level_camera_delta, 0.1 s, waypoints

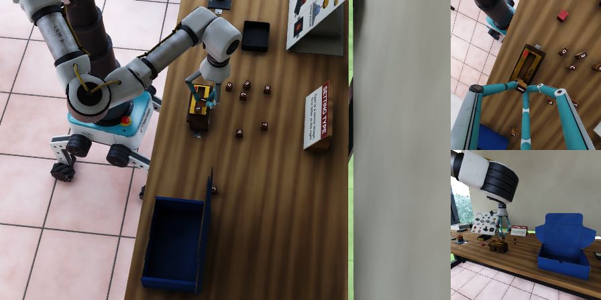R -31 1441 970, -15 99 1, 97 15 -17, 14, tips 0 -27 199, 6 3 199, -5 3 199. Base. Camera 1568, 1 87 49, 100 -2 0

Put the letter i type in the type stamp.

R486508516502494502486t500508499i495494498m503495498 B500500500
